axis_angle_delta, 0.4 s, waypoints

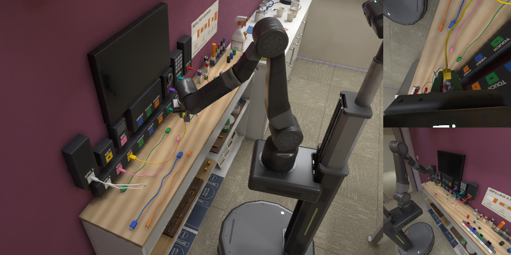R 500 -37 211, 17 -39 -91, 92 39 0, 19. Base. Camera 202 1004 1113, 18 -72 -67, -97 -25 0

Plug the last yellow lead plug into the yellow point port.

position: 4.6 11.6 6.1; rotation: 0.01 0.01 1.00 23.9; gripper: 0.0
base: 0.0 0.0 0.0
